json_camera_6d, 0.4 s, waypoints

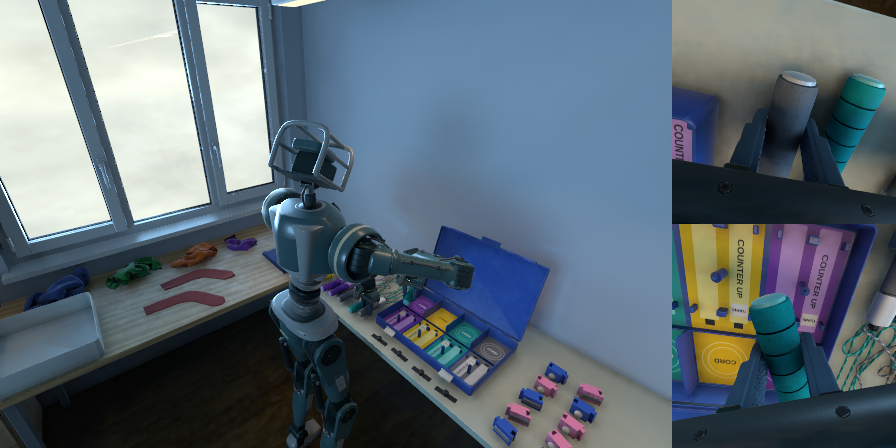R 314 309 1452, 6 86 50, -87 -21 45, 30. L 141 395 1555, 1 90 44, -61 -34 71, 30. Base. Camera 1064, -1 -90 -44
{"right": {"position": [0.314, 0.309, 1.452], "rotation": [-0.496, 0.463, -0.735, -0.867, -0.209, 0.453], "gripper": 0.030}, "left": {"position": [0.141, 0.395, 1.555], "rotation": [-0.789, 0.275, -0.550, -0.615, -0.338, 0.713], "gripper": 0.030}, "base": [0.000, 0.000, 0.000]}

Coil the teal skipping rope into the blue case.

{"right": {"position": [0.314, 0.308, 1.452], "rotation": [-0.498, 0.463, -0.733, -0.865, -0.209, 0.456], "gripper": 0.000}, "left": {"position": [0.141, 0.408, 1.561], "rotation": [-0.790, 0.269, -0.551, -0.614, -0.344, 0.711], "gripper": 0.046}, "base": [0.000, 0.000, 0.000]}
